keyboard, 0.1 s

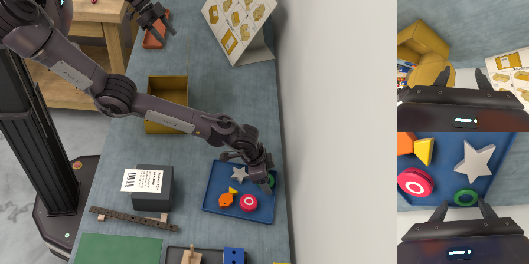R 229 992 643, 42 91 -3, 5 1 100, 73. L -97 862 1183, 63 70 -35, 48 0 88, 60. Base. Camera 1020, 1 77 64, 100 -2 0

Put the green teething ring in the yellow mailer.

R> f2
